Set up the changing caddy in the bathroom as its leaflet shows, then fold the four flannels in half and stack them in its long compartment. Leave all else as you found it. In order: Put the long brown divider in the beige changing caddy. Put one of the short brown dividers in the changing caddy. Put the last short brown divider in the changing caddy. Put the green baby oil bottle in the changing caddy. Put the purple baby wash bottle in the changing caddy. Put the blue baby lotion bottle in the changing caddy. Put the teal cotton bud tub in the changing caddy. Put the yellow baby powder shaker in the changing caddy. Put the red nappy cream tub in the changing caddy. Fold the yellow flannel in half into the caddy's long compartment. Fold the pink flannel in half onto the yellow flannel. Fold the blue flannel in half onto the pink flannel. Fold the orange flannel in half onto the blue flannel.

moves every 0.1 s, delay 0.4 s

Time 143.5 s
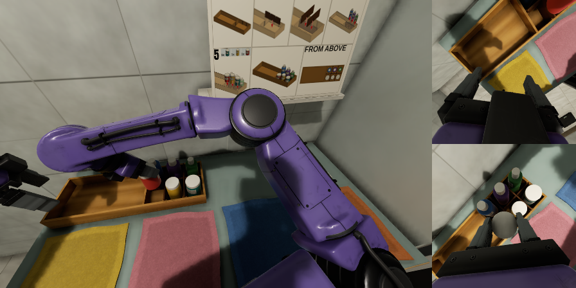C542 R444598323524587544589499454052e513541308 L391590299517597520577500436094e378542205 E475542

hold
hold
hold
R501504500
R501510500
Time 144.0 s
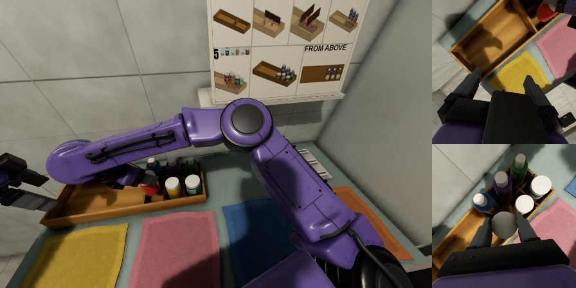C542 R443605323523587544589500454052e513545309 L391590299517597520577500436094e378542205 E475542

R500517500
R500521500
R500523499
R501522500
R500520499e498512505
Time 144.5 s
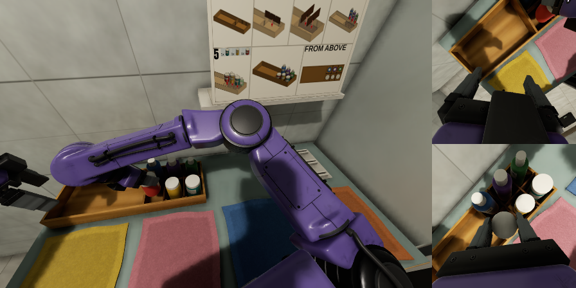C542 R443608324523587544589500454052e512546310 L391590299517597520577500436094e378542205 E475542

R500517500
R500515500
R501511500
R501508499
R500505500
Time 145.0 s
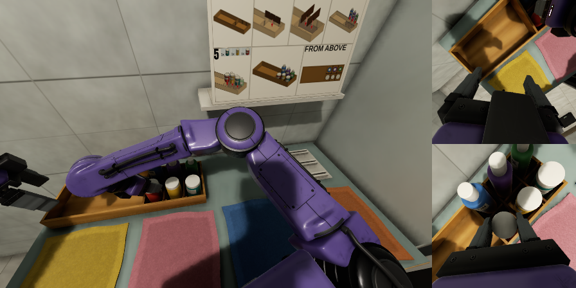C542 R443619323523587544589500454052e511551312 L391590299517597520577500436094e378542205 E475542

hold
hold
hold
hold
hold
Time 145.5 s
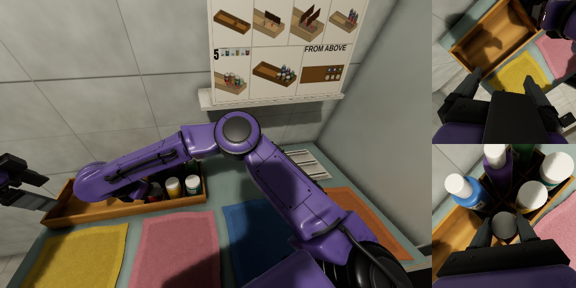C542 R443622324523587544589500454052e510553312 L391590299517597520577500436094e378542205 E475542

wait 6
R500500500
hold
R500500500500500500510
R500500500500500500505
hold
hold
R500500500500500500505
hold
hold
hold
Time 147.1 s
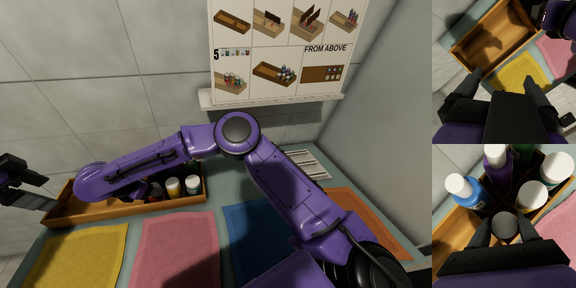C542 R443622324523587544589500454057e511553312 L391590299517597520577500436094e378542205 E475542

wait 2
R501498500 L500497500
R501491500e501492501 L500491500e500491500
R500482500e501483501 L500482500e500482500
R500475500e500476501 L501475500e500475500
R500473499e500474500 L501473499e500474500
R500476499e500476500 L500476500e500475500
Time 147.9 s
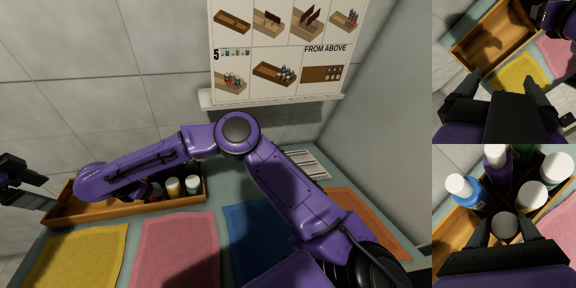C542 R444622324523587544589500454062e511553312 L391589299517597520577500436094e378542205 E475542

R500483500e500482501 L500484500e500481500
L500493500
hold
hold
hold
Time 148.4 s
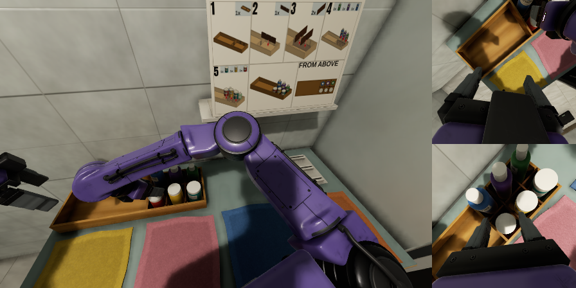C542 R443622323523587544589500454062e510553313 L391590299517597520577500436094e378542205 E475542

hold
B500500503
B500500516
B500500534
B500500548
R498500498 L498500497 B500500550
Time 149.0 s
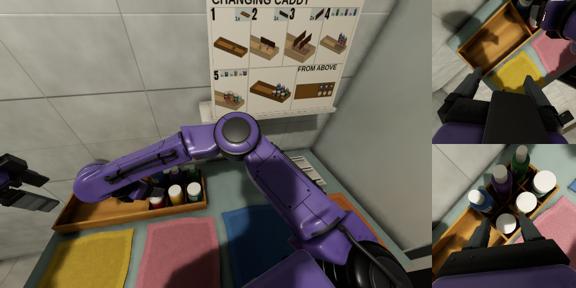C542 R443623323523587544589500454062e510553313 L391590299517597520577500436094e378542205 E475542

B500500541
R501500500 B500500523
L502499502
R503500502 L503499503
hold
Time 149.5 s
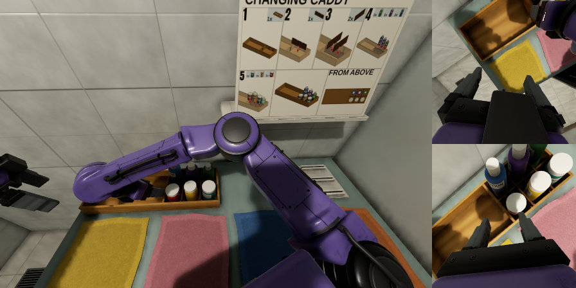C542 R443623324524586544589500454062e511554313 L391590299517596520577500436094e379542205 E475542

hold
hold
E503501
E520505
E549513
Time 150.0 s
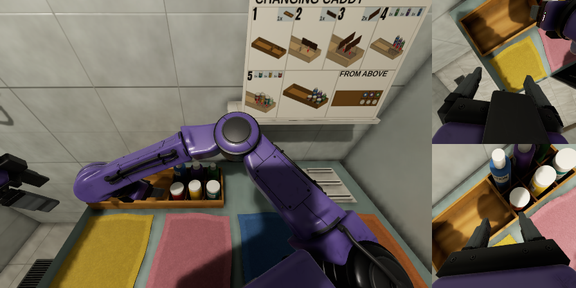C542 R443623323523587544589500454062e510553312 L391590299517597520577500436094e378542204 E475542

E584522
E611529
E625532
E623531
E604526
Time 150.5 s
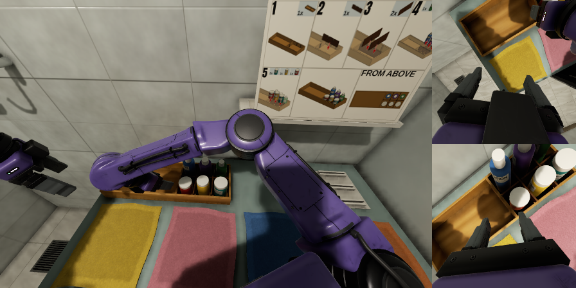C544 R460622332530587540580500440062e524552310 L404589317520597517565500424094e376541226 E485544

E572518
hold
hold
hold
hold
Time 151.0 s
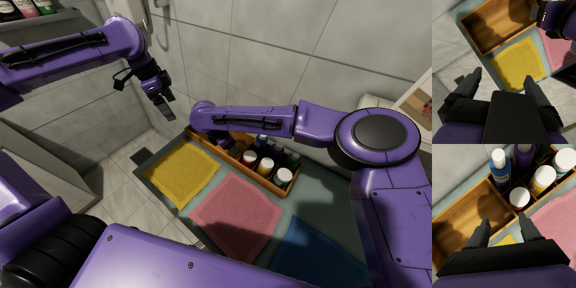C553 R525619338548587516532500405062e566549284 L470586357526597503512500401094e396538297 E519553

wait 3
R496499498500503502500 L498503500500503501500
R491498495500507503500 L496508500500506502500
R485497492500512506500 L493513499501509503500
R480496489501515507500 L490517499501512504500
R478495488501517509500 L488519499501514504500
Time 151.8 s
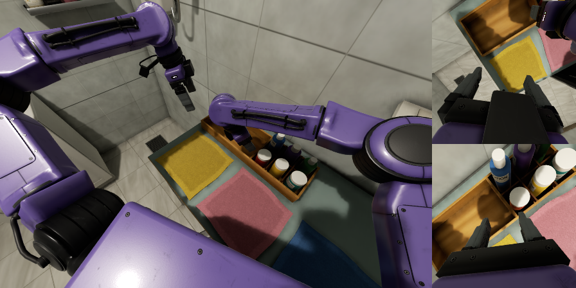C554 R531618336548587513526500404062e569549280 L477586358526597501506500400094e400538303 E522554

R477495488501518509500 L489520499501515504500
R477494488500518509500e494497499 L489520500501514504500
R477495488500518509500 L489520500501514505500
R477496488500518510500 L489520500501514505500
R477497489501518509500 L489521499501515505495
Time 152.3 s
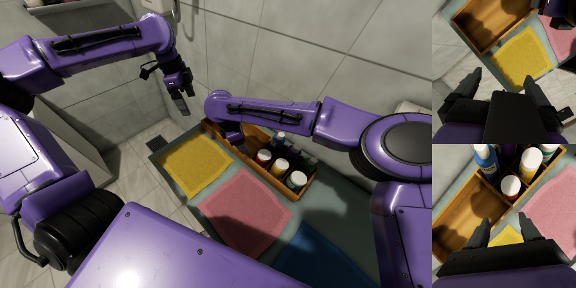C554 R523617332541591504505502400062e564546279 L473592358521598498488501401094e398541304 E522554

R476500489501518509500 L489522497501514504500
R476503489502517509496 L489524495502514504491
R476508489503517509500 L490527493502514504500
R476513489503518508496e501503501 L491530491502515504488
R476519490504518508500 L492533489502514504500e491518500
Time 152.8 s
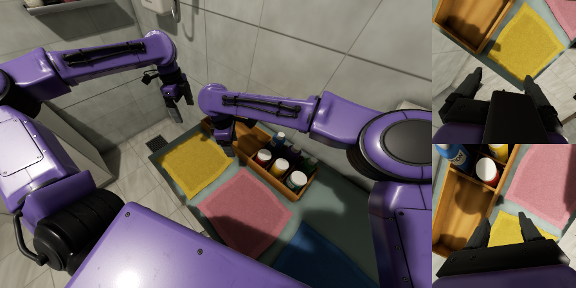C554 R512615327527596495475502403062e562544279 L468602358513599496465501406089e397545306 E522554

R476524490504518508496 L492535487503514504487
R476526490505517508500 L492537486503514503500
R477527490504517507497 L493537485502514503492
R480527491504515506500 L494536487502512503500
R484528493503512505500 L495535489502510503500
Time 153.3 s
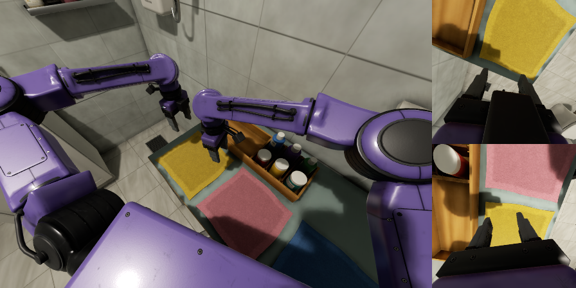C554 R501621322512599495449502414049e561545279 L464616354506600497444500417056e394552306 E522554

R490528496503508504500e497510504 L497533493501506502500
R494527498e498514505 L499529497
R498525500 L500526499500501500500
R500523500 L500523500
R500518500 L500518499
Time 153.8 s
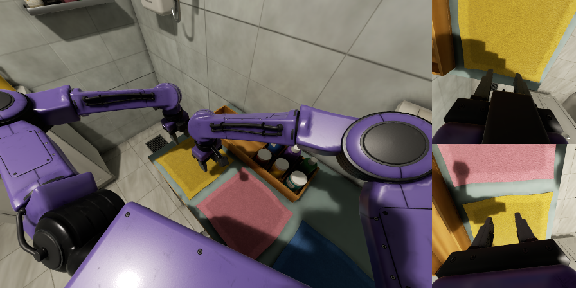C554 R491633318502600499429501429046e558548280 L461633348500600500429500430047e392557306 E522554

R500515500 L500514500
R500510500 L500511500
R501508500 L500508500
R501506500 L500505500
R500504499 L500503500
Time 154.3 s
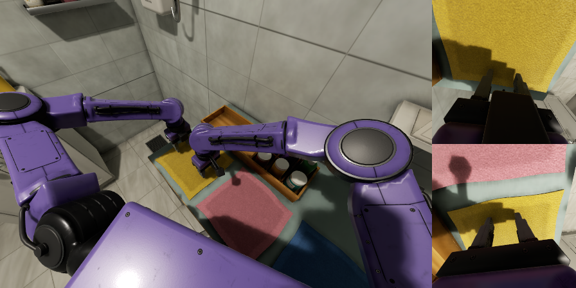C554 R490644318500600500428500431046e557553282 L460644348500600500428500431047e393559308 E522554

R500502499 L500502500500500500497
hold
hold
hold
hold
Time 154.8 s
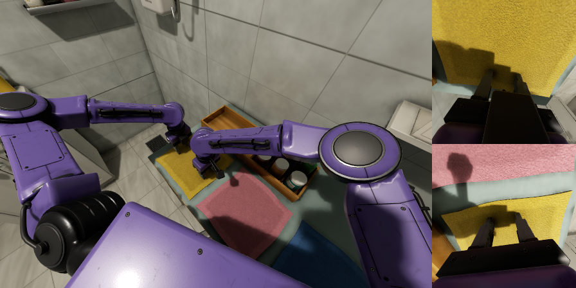C554 R490647318500600500428500431046e556554283 L460647348500600500428500431047e394559309 E522554

R500501499499500500494 L500501500500500500496
hold
R500501500
R500501500500500500500
R500501500500500500494 L500501500500500500493
hold
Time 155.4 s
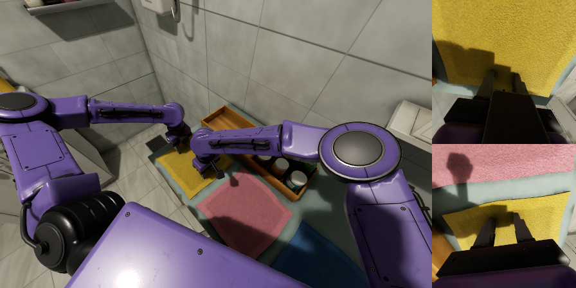C554 R490647318500600500428500431041e556554283 L460647348500600500428500431041e394559309 E522554

R500501500500500500497
hold
R500501500500500500496 L500501500500500500494
hold
hold
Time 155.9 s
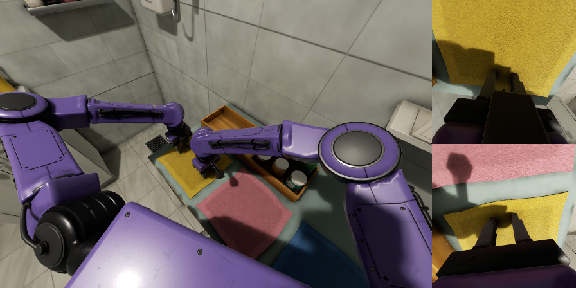C554 R490647318500600500428500431033e556554283 L460647348500600500428500431035e394559309 E522554

hold
R501501500500500500493 L500501500500500500494
hold
hold
hold
R501501500500500500494 L500501500500500500494
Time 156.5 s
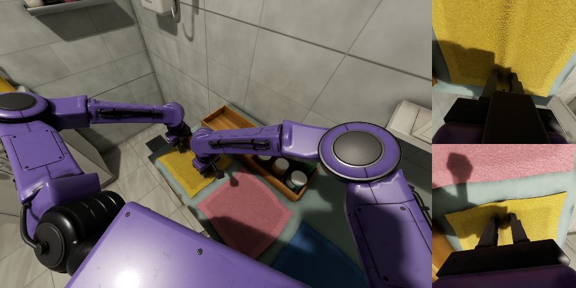C554 R490647318500600500428500431023e556554283 L460647348500600500428500431024e394559309 E522554

hold
L500501500500500500497
hold
R500501500500500499494 L500501500500500500496
hold
hold
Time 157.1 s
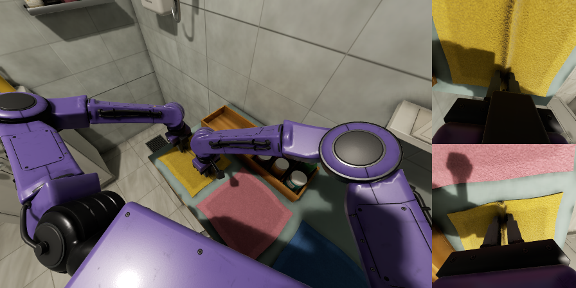C554 R490647318500600500428500431018e557554283 L460647348500600500428500431016e394559309 E522554

hold
R500501500499500500496 L500501500500500500496
hold
L500501500499500500497
hold
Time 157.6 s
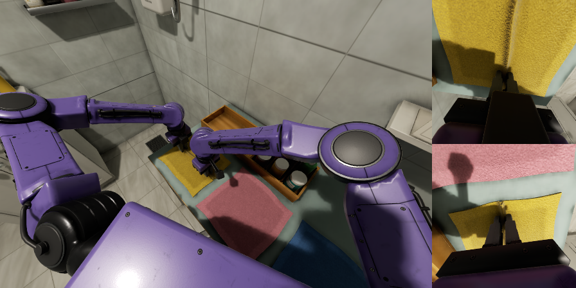C554 R490647318500600500428501431012e556554283 L460647348500600500428500431012e394559309 E522554

L500501500500500500503
hold
hold
R500500500 L500500500
hold
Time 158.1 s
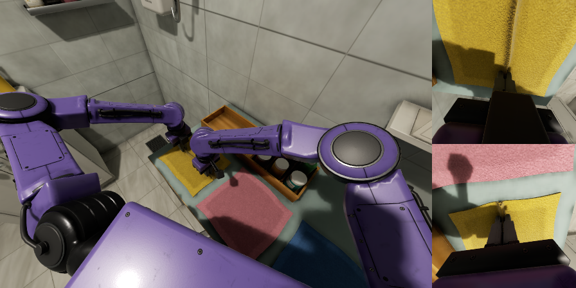C554 R490647318500600500428500431007e556554283 L460647348500600500428500431005e394559309 E522554

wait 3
R500500500500500500495 L500501500500500500495
hold
hold
R500501500 L500500500
hold
hold
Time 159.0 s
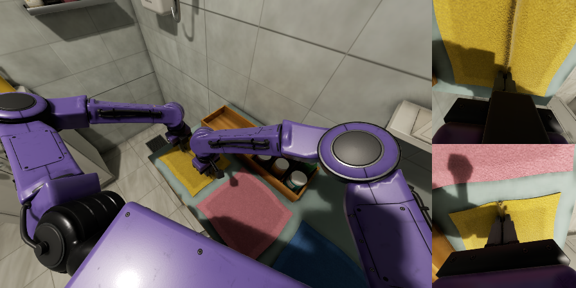C554 R490647318500600500428500431005e556554282 L460647348500600500428500431005e394559309 E522554

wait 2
R500497500 L500497500
R500494500 L500494500
R501489500 L500489500
R501485500 L501485500
R501481500 L501481501
R502479500 L501479500
R502477500 L502477501
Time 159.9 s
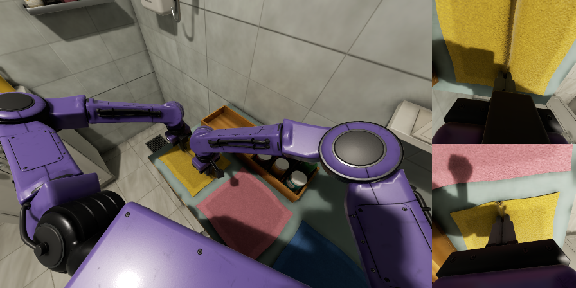C554 R490645318500600500428500431005e556553282 L460645348500600500428500431005e393559308 E522554

R503476500e507490496 L503475501
R503474500 L504473501
R504472501 L504472501
R504469501 L504470501
R504468501 L504468501
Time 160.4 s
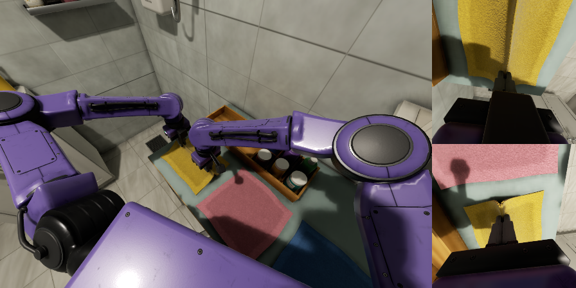C554 R491635318500600500428500431005e559547280 L461635348500600500428500431005e392556306 E522554

R504467501e507486493 L505467501
R504467501e508487494 L505466502e505489498
R505466501e507487493 L505466502e504489499
R505467501e506487492 L505467502e505488499
R504472501500500500500 L504473501e505489499
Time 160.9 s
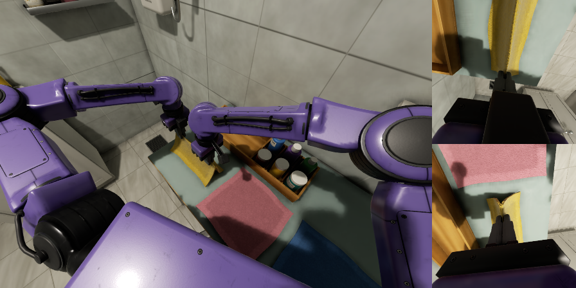C554 R493621318500600500428500431005e561541277 L463621349500600500428500431005e393551305 E522554

R503479500 L503479501e504491499
R502488500 L502488500
hold
hold
hold
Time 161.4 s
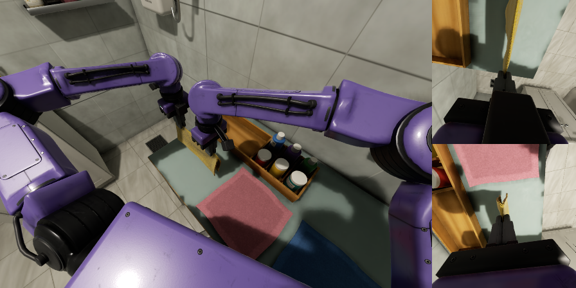C554 R495607319500600500428500431005e564536274 L465607350500600500428500431005e394546304 E522554

hold
hold
hold
hold
hold
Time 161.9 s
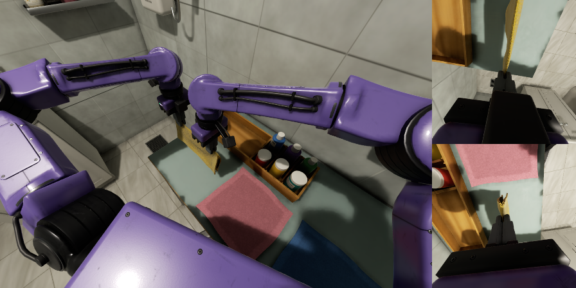C554 R495606319500600500428500431005e564535274 L465606349500600500428500431005e395546304 E522554

hold
hold
hold
hold
hold
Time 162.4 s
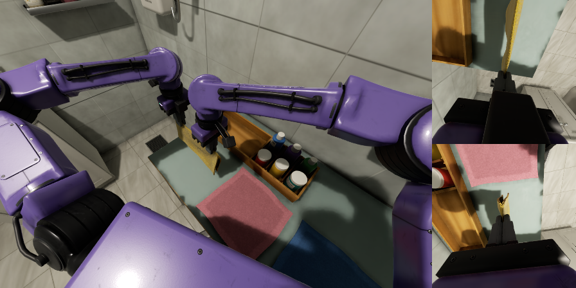C554 R495606319500600500428500431005e564535274 L465606349500600500428500431005e395546304 E522554

hold
hold
hold
hold
hold
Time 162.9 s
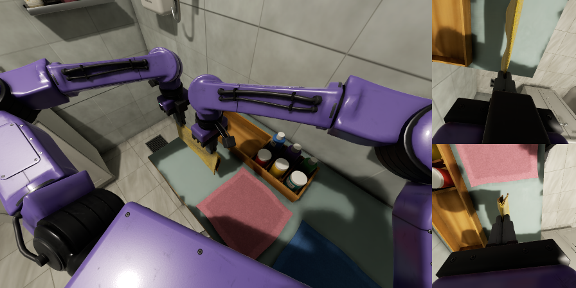C554 R495606319500600500428500431005e564535274 L465606349500600500428500431005e395546304 E522554

hold
hold
hold
hold
hold
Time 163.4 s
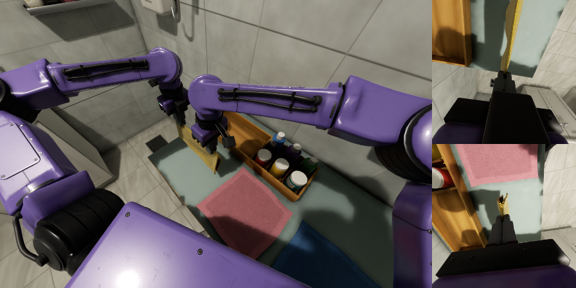C554 R495606319500600500428500431005e564535274 L465606349500600500428500431005e395546304 E522554

R506499505501500499500 L506498505501500499500
R513497510502500498500 L513497511502500498500
R523495518503500497500 L523495518503500497500
R530494523504500496500 L529494523504500496500
R533493526505500495500e510500498 L533493526505500495500
R533492526505500495500e510501499 L533492527506499494500
R533492526505500494500e509501499 L533492526506499494500
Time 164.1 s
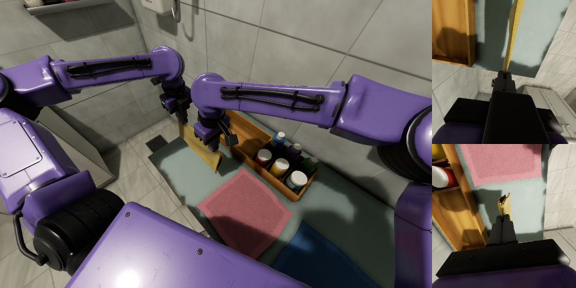C554 R499605322502600502428503431005e565535274 L470605353502600502428503431005e399544306 E522554

R532493526505500494500 L533492526505500494500
R533494526505500494500 L533493527505500494500
R532494527505500495500 L533494527506500494500
R532495527505500495500 L532495528506500494500e523503513
R531496527506500495500 L531496528506500494500
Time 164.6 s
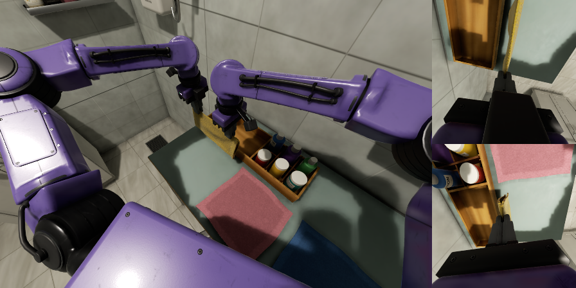C554 R514602335510599509428514432005e570535273 L484602365510599509428513431005e410539313 E522554

R531497527506500494500e505507503 L530497528505500494500
R530498528505500494500 L530498528506500495500
R530499528505500494500 L530498528506500495500
R530499527505500494500 L530499528506500494500
R529499527506500495500 L529499528506500494500
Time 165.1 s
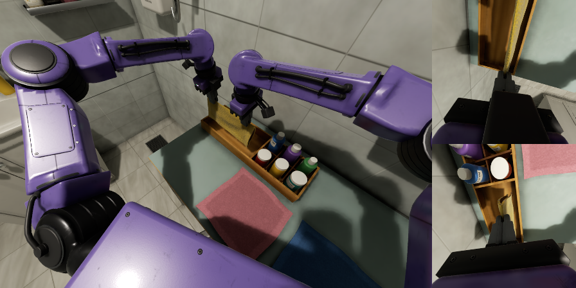C554 R529600347518597517430525433005e572536273 L499600378518597517430524433004e422540319 E522554

R528499526506500495500e502509505 L529499527506500494500
R527500526505500495500e501512506 L528499527505499495500
R527500525505500495500 L527500526505499495500
R525503524504500495500 L525503524505500495500
R522506521504500495500 L522506522505500495500
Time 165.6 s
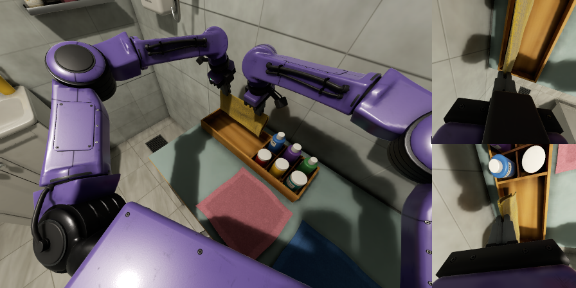C554 R542599360526594524432535436005e572540276 L513599391526594524432535436004e435543323 E522554

R516512516504500496500 L517511517504500496500
R511517511 L511517512
R506521505 L505521506e504513504
R502521502 L502522502e499513504
R500518500 L500518500501500499500e497508503
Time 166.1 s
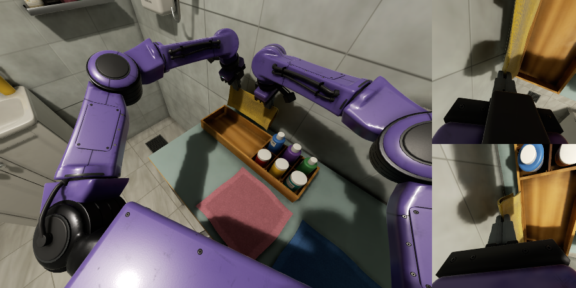C554 R553602371532590530435544438005e571546278 L524601401532590530435544438004e447548326 E522554

R499514499 L499514500e498505502
R500508499 L499507500
hold
hold
hold
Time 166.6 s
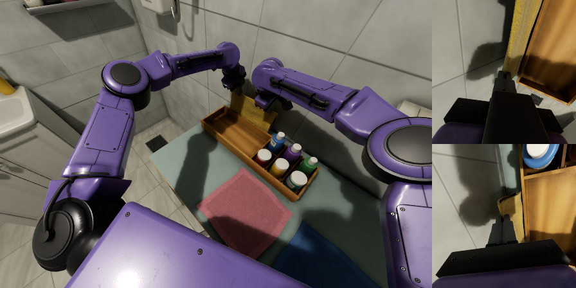C554 R555610372533589531435545439005e572549279 L526610403533589531436545438004e447552328 E522554

hold
hold
hold
hold
hold
